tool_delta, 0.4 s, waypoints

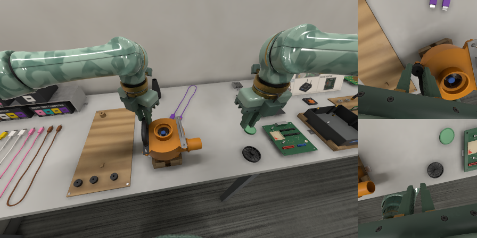R 210 311 263, 2 100 0, 99 -2 17, 14. L -118 343 310, 0 100 0, 88 0 -47, 23. Base. Head 0 48. Camera 1291, 0 74 67, 100 0 0

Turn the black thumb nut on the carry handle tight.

R500500500 L499500501500500470515 B500500500
